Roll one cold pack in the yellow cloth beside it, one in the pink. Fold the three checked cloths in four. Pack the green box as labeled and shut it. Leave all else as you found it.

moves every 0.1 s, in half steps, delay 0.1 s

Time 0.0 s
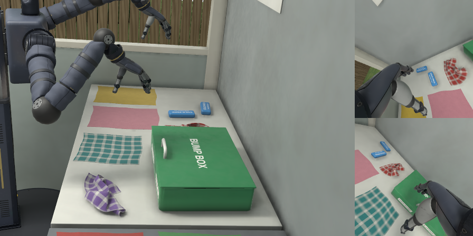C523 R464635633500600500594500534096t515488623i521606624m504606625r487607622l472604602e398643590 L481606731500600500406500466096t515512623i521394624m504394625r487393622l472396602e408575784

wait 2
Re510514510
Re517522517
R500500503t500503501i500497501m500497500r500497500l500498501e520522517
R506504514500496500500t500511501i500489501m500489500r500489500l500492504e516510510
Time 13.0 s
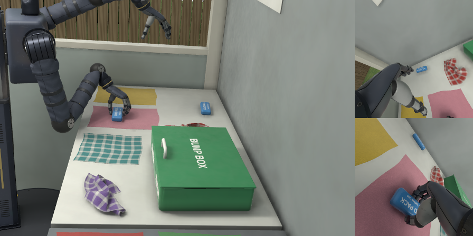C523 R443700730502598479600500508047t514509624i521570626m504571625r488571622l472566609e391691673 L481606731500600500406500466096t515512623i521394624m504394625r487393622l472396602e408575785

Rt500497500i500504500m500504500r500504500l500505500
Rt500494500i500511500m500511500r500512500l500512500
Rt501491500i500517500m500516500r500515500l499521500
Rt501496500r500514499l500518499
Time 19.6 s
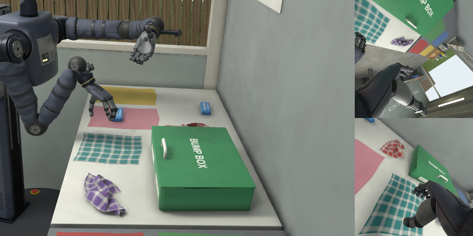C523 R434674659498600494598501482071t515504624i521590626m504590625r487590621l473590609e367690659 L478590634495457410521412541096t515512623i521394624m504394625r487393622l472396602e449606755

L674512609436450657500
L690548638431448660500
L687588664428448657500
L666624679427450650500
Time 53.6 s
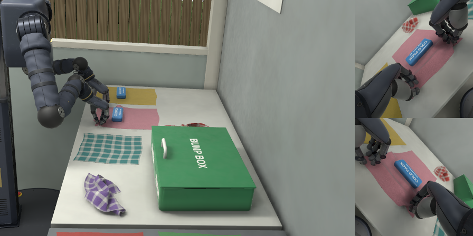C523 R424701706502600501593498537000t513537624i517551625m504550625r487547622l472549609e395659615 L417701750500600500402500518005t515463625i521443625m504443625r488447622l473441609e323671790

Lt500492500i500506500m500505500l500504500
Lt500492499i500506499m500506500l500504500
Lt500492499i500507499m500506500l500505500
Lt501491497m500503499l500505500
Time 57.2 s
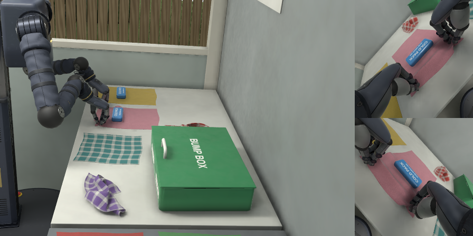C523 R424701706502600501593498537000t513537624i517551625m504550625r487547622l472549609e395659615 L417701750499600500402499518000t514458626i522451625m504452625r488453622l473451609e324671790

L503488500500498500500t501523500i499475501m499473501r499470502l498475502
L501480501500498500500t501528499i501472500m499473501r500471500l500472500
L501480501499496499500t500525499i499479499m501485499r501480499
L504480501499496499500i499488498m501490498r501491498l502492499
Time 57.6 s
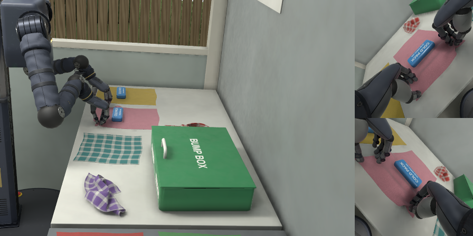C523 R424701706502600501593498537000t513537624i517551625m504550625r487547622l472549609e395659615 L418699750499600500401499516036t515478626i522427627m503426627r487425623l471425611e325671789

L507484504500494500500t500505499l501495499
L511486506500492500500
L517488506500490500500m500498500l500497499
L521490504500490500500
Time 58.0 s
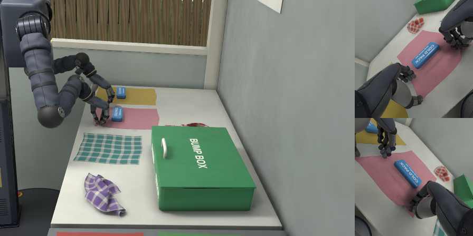C523 R424701706502600500593498537000t513537624i517551625m504550625r487547622l472549609e395659615 L419695751500600500401500511051t515486624i521420625m504420625r487419622l472418610e326672787

L520494506500492500500
L520500506500494500500
L516510504
L513518504
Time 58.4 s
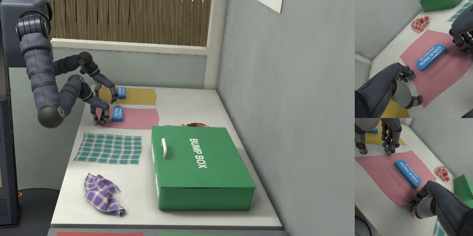C523 R424701706502600500593498537000t513537624i517551625m504550625r487547622l472549609e395659615 L424695752500600500400500506052t515486624i521420625m504419625r487419622l472417609e330673785

L507520501
L503518500
L500516500
L500516500
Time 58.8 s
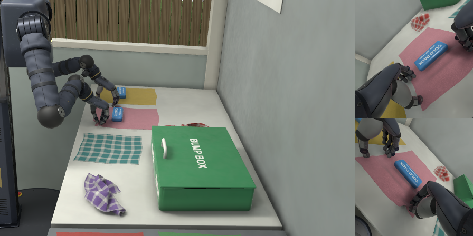C523 R424701706502600500593498537000t513537624i517551625m504550625r487547622l472549609e395659615 L425698752500600500400500506052t515486624i521420625m504419625r487419622l472417609e331673785

L500514500
L500514500
L500510500
L500506500
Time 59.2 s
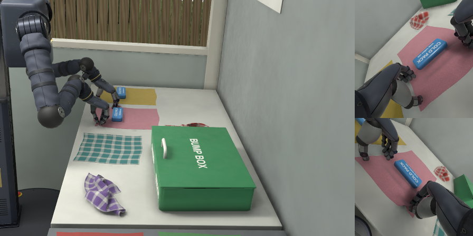C523 R424701706502600500593498537000t513537624i517551625m504550625r487547622l472549609e395659615 L425701752500600500400500506052t515486624i521420625m504419625r487419622l472417609e330673785

L500504500
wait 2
L500504500501500501500t500495500i500505500m500504500r500505500l500505500
hold
Lt500495500m500504500r500505500l500505500
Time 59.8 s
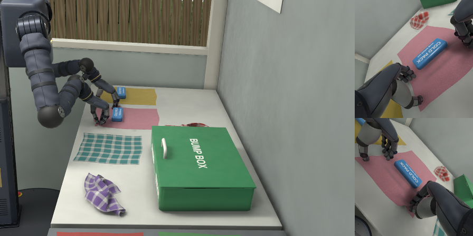C523 R424701706502600501593498537000t513537624i517551625m504550625r487547622l472549609e395659615 L425702752500600500400500506051t515486624i521420625m504420625r487420622l472418609e329673785

Lt500496500i500505500m500504500r500505500l500505500
Lt500496500i500505500m500504500r500506500l500505500
Lt500496500m500504500r500506500l500505500
Lt500496500i500505500m500504500r500506500l500505500
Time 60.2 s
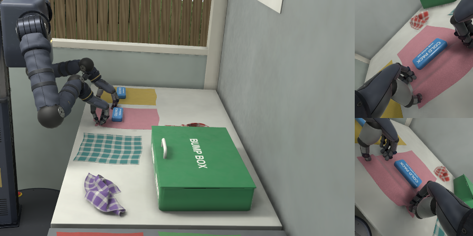C523 R424701706502600501593498537000t513537624i517551625m504550625r487547622l472549609e395659615 L425701752500600500400500506040t515481624i521426625m504426625r487427622l472425609e329673785

Lt500496500i500505500m500504500r500506500l500505500
Lt500496500m500504500r500506500l500505500
Lt500496500i500505500m500504500r500506500l500505500
Lt500496500i500505500m500504500r500506500l500505500
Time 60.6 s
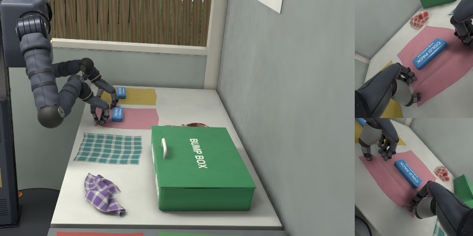C523 R424701706502600501593498537000t513537624i517551625m504550625r487547622l472549609e395659615 L425701752500600500400500506031t515477624i521431625m504431625r487435622l473431609e329673785

Lt500495500i500505500m500504500r500506500l500505500
Lt500495500i500505500m500504500r500506500l500505500
Lt500495500i500505500m500504501r500506500l500505500
Lt500495500i500505500m500504501r500506500l500505500
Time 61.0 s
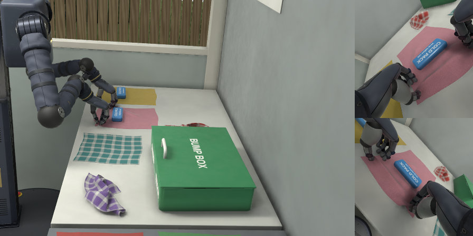C523 R424701706502600501593498537000t513537624i517551625m504550625r487547622l472549609e395659615 L425701752500600500400500506022t515473624i521435625m504435625r487442622l473437609e329673785

Lt500495500i500506500m500505500r500506500l500505500
Lt500495500i500506500m500506500r500506499l500505500
Lt500494500i500506500m500506500r500506499l500505500
Lt500494500i500507500m500505500l500505500
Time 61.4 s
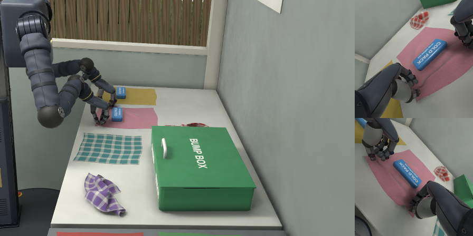C523 R424701706502600501593498537000t513537624i517551625m504550625r487547622l472549609e395659615 L425701752500600500400500506011t515467625i521441626m504441625r487449622l472443609e329673785

Lt500494500i500507500m500506500l500505500
Lt500494500i500508499m500506500l500505500
Lt500493500i500508498m500506500
Lt500494499i500506498m500502499
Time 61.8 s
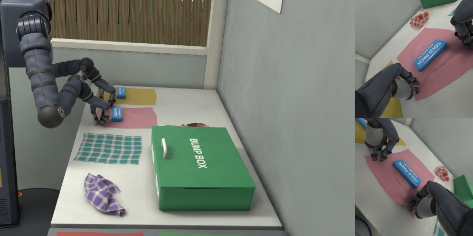C523 R424701706502600501593498537000t513537624i517551625m504550625r487547622l472549609e395659615 L425701752500600500400500506002t515463625i521446627m504447626r487453621l472450610e329673785

Lt500490497i500507498m500504498
Lt500485495i499509497m501505497
hold
hold
Lm500505498
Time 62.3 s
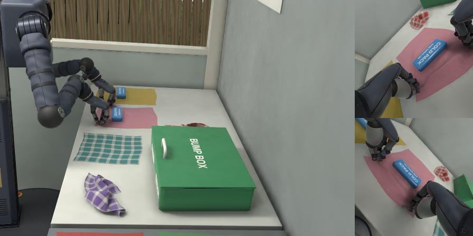C523 R424701706502600501593498537000t513537624i517551625m504550625r487547622l472549609e395659615 L425701752500600500400500506000t516463626i521450626m504449626r487453621l473451609e330673785

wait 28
R500496500500500503500 L501502501500500503500t501480493i499510496m501505498
R503490500499500507500 L501496501500500506500t502473489i498514494m501507497
R508480500499500510500 L507488501499500507500
R513472501499500513500e528490506 L510480501499500510500t503472489
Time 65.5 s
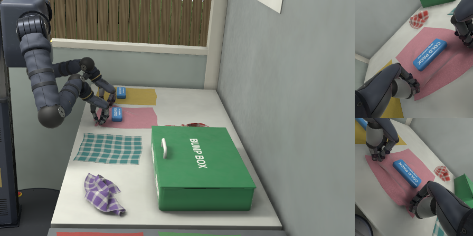C523 R424701706499600500593501537000t513537624i517551625m504550625r487547622l472549609e395659615 L425701752498600500400498506000t515463626i521451625m504449626r487453621l473451609e331673785

R514470503499500516500e533490507 L511476500499500513500
R518470501499500516500e533490510 L511474500499500513500
R521472501499500516500 L516476501499500513500e551502500
R527472501499500513500 L518478501499500513500e557498508
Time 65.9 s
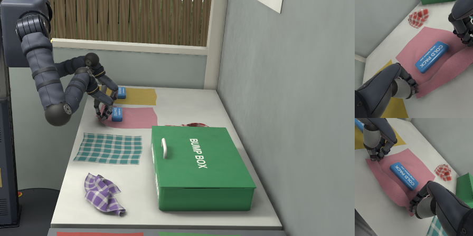C523 R427695706489599499592510537000t513537624i517551625m504550625r487547622l472549609e402657617 L427696752489599499401489506000t512462625i517451625m504449626r487453621l473451609e339674784

R530476501499500513500 L520480500499500513500e559496511
R530480501499500513500 L521482501499500513500e557494511
R533482501500500514500 L524482501499500513500e558490510
R535486501500500514500 L524484501500500514500e558488510
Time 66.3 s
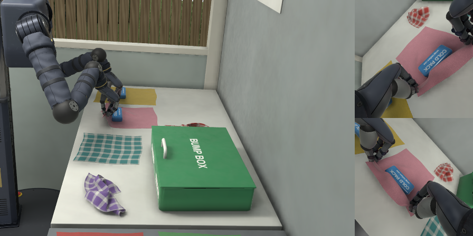C523 R432689706479598498591520537000t513537624i517551625m504550625r487547622l472549609e408655619 L431692753480598498402480506000t512462625i517451625m504449626r487453621l473451609e351674786

R535490501499500513500 L525488503500500514500e555486510
R537492500499500513500 L525492503499500513500e551486508
R538498501500500514500 L525498503499500516500e548486508
R538506501499500516500 L527502501499500516500e550484507
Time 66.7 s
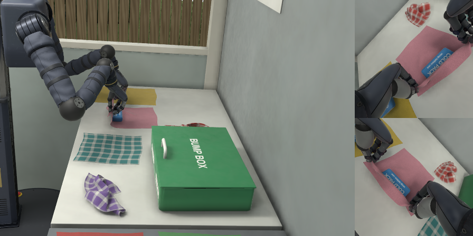C523 R440687706470595498588529536000t513537624i517551625m504550625r487547622l472549609e413653622 L436689753470595498405471506000t512462625i517451625m504449626r487453621l473451609e362671788

R535510501499500516500 L524506501499500516500e545482506
R531516500499500516500 L521508501497500517500e540482506
R523522500499500516500 L517514503497500517500e535484507
R516524501499500516500 L511516503500500514500e527486507
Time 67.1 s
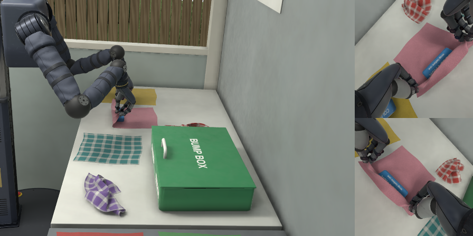C523 R447689707459591497584540536000t513537624i517551625m504550625r487547622l472549609e417652625 L440690753459591496409459507000t512462625i517451625m504449626r487453621l473451609e372667789

R510522501500500511500 L507516501500500511500e518490510
R506518500499500507500 L503514500499500507500e513490510
R500510500500500503500 L500508500499500504500
R500502500 L500502500
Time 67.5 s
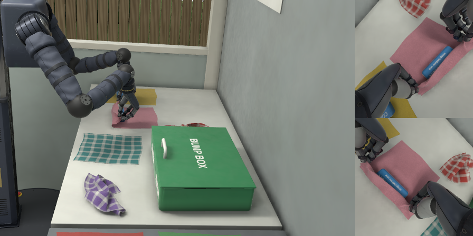C523 R449693707450587496580548536000t513537624i517551626m504550625r487547622l472549609e418652628 L442693754451587496413451507000t512462625i517451625m504449626r487453621l473451609e376665791

hold
hold
R503502500 L503500500
R507502499 L507502501
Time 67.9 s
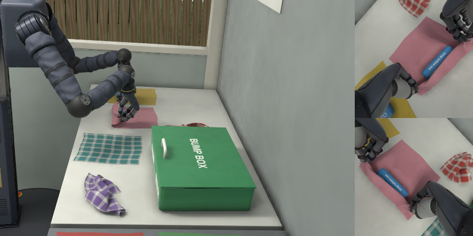C523 R449694707450587496580548536000t513537624i517551626m504550625r487547622l472549609e418652628 L442694754450587496413450507000t512462625i517451625m504449626r487453621l473451609e377665791

R511502500 L510504501e508494506
R513504499 L513506501e511492511
R513508499 L513506504e511490514
R513510499 L511508503e508490511
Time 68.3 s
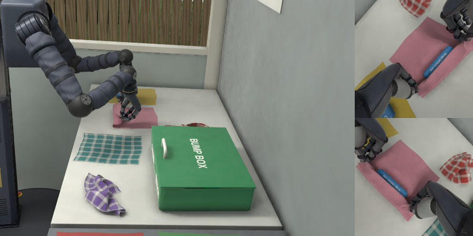C523 R452695706450587496580548536000t513537624i517551626m504550625r487547622l472549609e419652628 L444695754450587496413450507000t512462625i517451625m504449626r487453621l473451609e379663793

R510512499 L508512503e504494507
R507514499 L508514503
R504512499 L504512501
R501510499 L501508501
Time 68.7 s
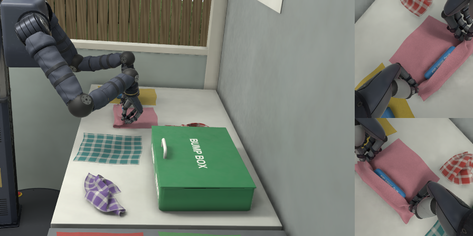C523 R453697706450587496580548536000t513537624i517551626m504550625r487547622l472549609e419652629 L446697754450587496413450507000t512462625i517451625m504449626r487453621l473451609e380662794

hold
L501502501
R501500499
hold
Rm500494497l500501500 Lt505474490m500507496l500499500
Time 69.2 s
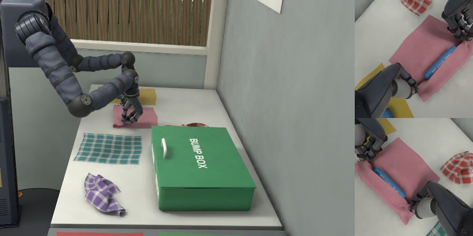C523 R453698706450587496580548536000t513537624i517551625m504550625r487547622l472549609e418652629 L446698754450587496413450507000t512462625i517451625m504449626r487453621l473451609e380662793

Rt503515494i503492497m500499498r500505501l499505501 Lt504483493i503506497m500501497r500495501l499495500
R500500500t502500499i503504500m500510500r499514501l499515501 Lt503499498i503494500m500491499r499485501l498487501
Rt501490500i503515500m500517500r500517501l499517501 Lt502511499i502483501m500487499r500483501l500481500
Rt501487500i502519500m500516500r501512499l501517500 Lt501513500i501481500m500484501r501489500
Ri501515500r501509499l501509499 Lt501513500i501484499r501490500
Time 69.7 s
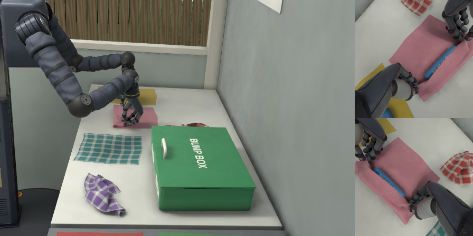C523 R454698706450587496580548536005t515537624i520555625m504559625r487558623l471561610e418652629 L446698755450587496413450507004t514463624i520446625m504442625r487441622l471440610e380662793

Rt500495500i501506500m500503500r500506499 Lt500506500i501494499l500496500
Ri500500499l501501499 Lt500501500i500499500l500498500
Ri500498500r500502500
Ri500499500
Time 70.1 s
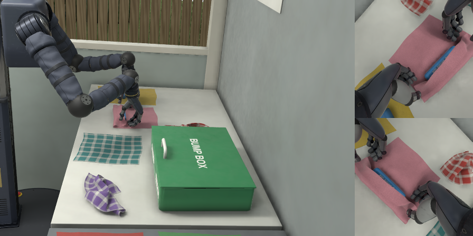C523 R453698706450587496580548536028t515525624i521569625m504568625r487568622l472570609e418652629 L446698755450587496413451507028t515475624i521431625m504432626r488431622l472430610e380662793

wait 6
R503496500 L501498501
R507494499 L504494501
R510490499 L508488503
R511484497 L510484504
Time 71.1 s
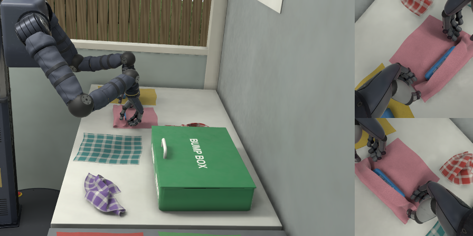C523 R454697706450587496580548536028t515525624i521568625m504568625r488568622l473570609e419652629 L447697755450587496413451507027t515474625i521432625m504432626r488431622l473430609e380662793

R511480497 L510480504
R508476497 L508476503501500499500
R503472500500500492500 L507472501501500490500
R499468499501500482500 L504470501501500482500
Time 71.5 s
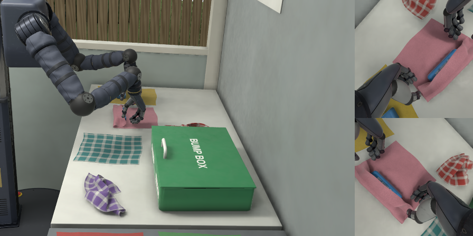C523 R456694706450587496580548536028t515526624i521568625m504568625r488568622l473570609e420651629 L449693756451587496413451507027t515474625i521432625m504432626r488431622l473430609e382661794

R494468497501500479500 L500468503501500479500
R494468497501500479500 L497466503501500479500
R499474499501500482500 L499472501501500482500
R500480500501500487500 L499482501501500487500
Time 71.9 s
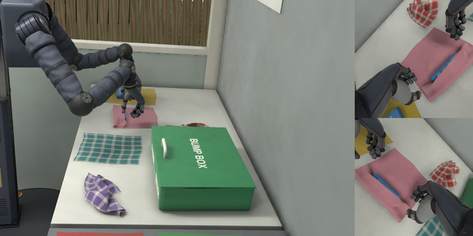C523 R456687705463593497586535536028t515525624i521568625m504568625r488568622l473570609e420650626 L450687756464593497407464506027t515474625i521432625m504432626r488431622l473430609e379661796

R500490500 L500492500500500494500
hold
hold
hold
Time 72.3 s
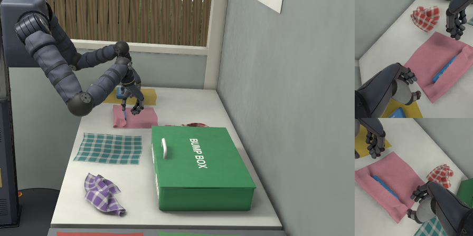C523 R457685705469595498588530536028t515526624i521568625m504568625r488568622l473570609e419649625 L450685756469595497405469506027t515474625i521432625m504432626r488431622l473430609e378661797

R492494511501500496500t500491500i500509500m500509500r500509500l500509500 L499496507500500497500t500508500i500493500m500493500r500492499l500492500
R483488525501498490500t500483500i500517500m500517500r500514500l500517500 L496492516500500494500t500510500i500491500m500490500r500490499l500490500
R473486541500498486500t500479500i500521500m500520500r500521500l500521499 L490490527500500492500
R468484552501498482500m500515500 L486490534501500490500
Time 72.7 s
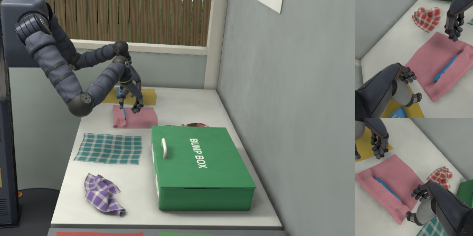C523 R455683709473596498589526537050t515515624i521580626m504580625r488579622l472582610e419650626 L450683758472596497404472506042t515481625i521425625m504424626r488424621l473422610e377661799

R465486558503496477500 L482488538501500487500
R466490557503496477500t500497500 L480488540501500487500
R469494551503496477500 L479492538501500487500
R472498545501496476500 L479494538501500487500
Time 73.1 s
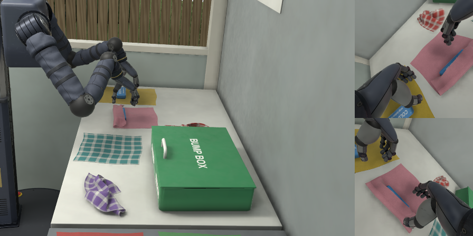C523 R448681721489599499591510540072t515503624i521590626m504590625r488591622l472593608e419654633 L446681766481598498402481506047t515484625i521423625m504422626r488421621l473420609e369662805

R476504541501496473500 L477496537501500484500
R477510537501498473500e492514523 L476498535501500484500
R480520531503500475500 L473500533501500484500
R486528523503500477500 L475500528501500484500
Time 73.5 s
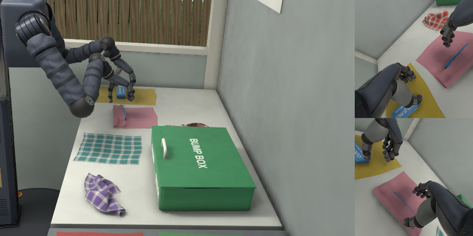C523 R444682729508600500591492541073t515503624i521590626m504591625r488591622l473593608e417657640 L442681774492600499401492506047t515484625i521423625m504422626r488421621l473420609e358661812

R490528516501500482500 L480500520501500487500
R494520511501500487500 L484500513500500492500
R497512506 L493500507
hold
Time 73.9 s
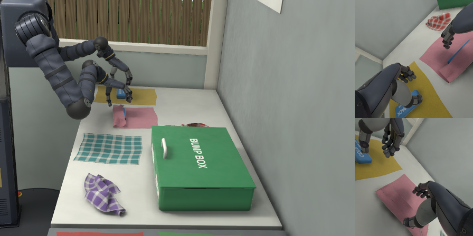C523 R442687732520598502589481541073t515503624i521590626m504591625r488591622l473593608e414660642 L438680778500600500400500506047t515484625i521423625m504422626r488421621l473420609e348660816

hold
hold
R501504499
R501510499
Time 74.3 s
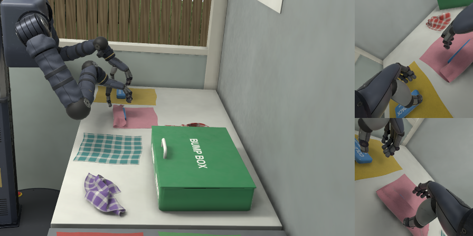C523 R442687732520598502589481541073t515503624i521590626m504591625r488591622l473593608e414661642 L438681778500600500400500506047t515484625i521423625m504422626r488421621l473420609e347660816

R501516499
R504518499
R508514500
R513510501
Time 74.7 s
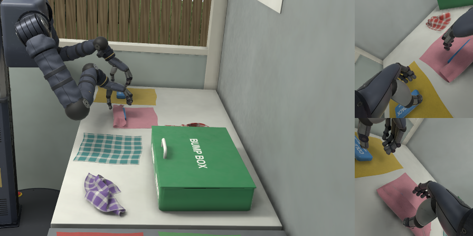C523 R443690732520598502589481541073t515503624i521590626m504591625r488591622l473593608e413661641 L438681778500600500400500506047t515484625i521423625m504422626r488421621l473420609e347660816

R518506501
R521504501
R524504501
R525502503
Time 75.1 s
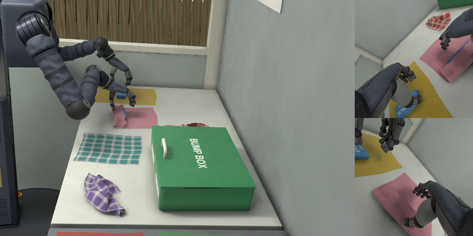C523 R447692733520598502589481541073t515503624i521590626m504591625r488591622l473593608e414660641 L438681778500600500400500506047t515484625i521423625m504422626r488421621l473420609e347660816

R525500503e514490500
R524500501e514490500
R523500500e511492500
R524500501
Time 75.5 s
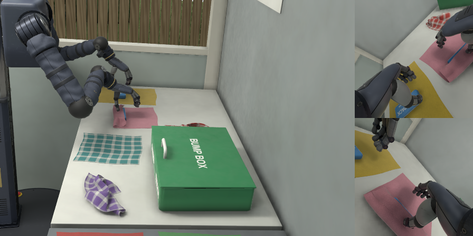C523 R452692733520598502589481541073t515503624i521590626m504591625r488591622l473593608e416659641 L438681778500600500400500506047t515484625i521423625m504422626r488421621l473420609e347660816

R524500501
R521500501
R521502501
R521502501
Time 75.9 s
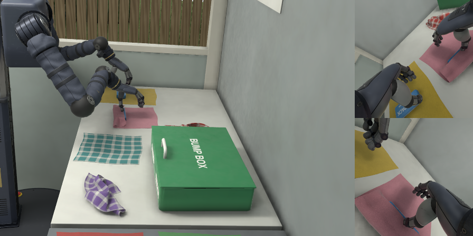C523 R457692733520598502589481541073t515503624i521590626m504591625r488591622l473593608e418658641 L438681778500600500400500506047t515484625i521423625m504422626r488421621l473420609e347660816

R521504501
R520506503
R517508503
R517510500
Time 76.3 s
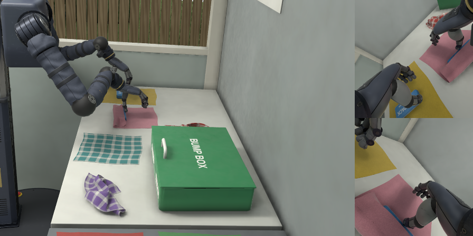C523 R462693734520598502589481541074t515502624i521590626m504591625r488591622l473593608e419657642 L438680778500600500400500506047t515484625i521423625m504422626r488421621l473420609e347660816

R516518499500500497500
R516524499
R517530497t501505501
R520532497
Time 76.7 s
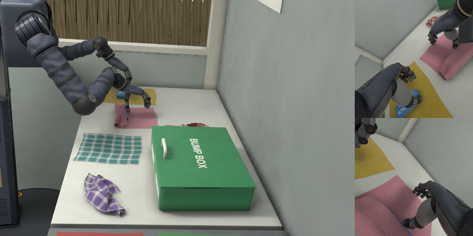C523 R465694734520598502589481541071t514505624i521590626m504591625r488591622l473593608e420656643 L437680778500600500400500506047t515484625i521423625m504422626r488421621l473420609e347660816

R520518500
R518504501t501499500
R518502501t500498500
R518500501e511490503
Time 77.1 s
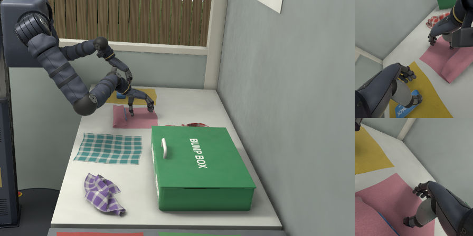C523 R469698734521598502589481541071t515504625i521590626m504591625r488591622l473593608e420657644 L438681778500600500400500506047t515484625i521423625m504422626r488421621l473420609e347660816

R517492503
R514484500
R508476500
R508468500
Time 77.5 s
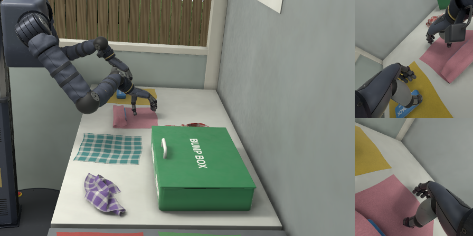C523 R472696735521598502589480541073t515503625i521590626m504591625r488591622l473593608e422655644 L438681778500600500400500506047t515484625i521423625m504422626r488421621l473420609e347660816

R507470501
R504480501
R501490499
hold
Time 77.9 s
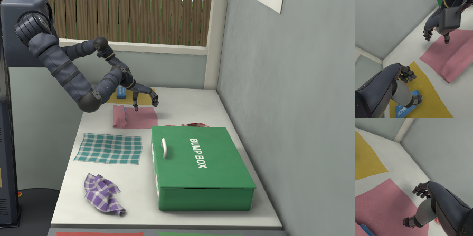C523 R474691735521598502589480541073t515503625i521590626m504591625r488591622l473593608e424653644 L438681778500600500400500506047t515484625i521423625m504422626r488421621l473420609e347660816

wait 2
Rt500499500i500503500
Rt500490499i500513497m500507499r500503499l500501500
Rt499476494i500526490m500521494r500514497l499507497
Rt499467487i500532485m500532488r500525492l498518490
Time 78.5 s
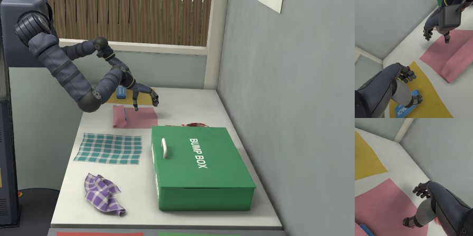C523 R474690735521598502589480541077t515501625i521594625m504592625r487591621l472593608e424653644 L438681778500600500400500506047t515484625i521423625m504422626r488421621l473420609e347660816

Rt500471483m500531485r500534485l498526483
Rt499483487i500515490l498523482
Rt501494493m500510493r500515491l499514487
Rt501498497i500504497r500506496
